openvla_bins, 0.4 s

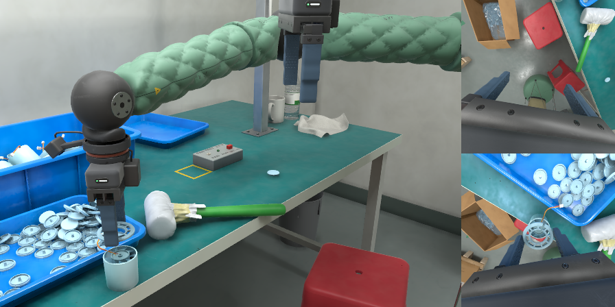R -187 119 691, -1 94 34, -8 -34 94, 60. L 95 -97 598, 0 94 34, -6 -34 94, 110. Camera 1206, 1 -94 -34

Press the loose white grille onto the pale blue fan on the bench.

129 127 130 128 128 128 111 128 128 128 128 128 128 255
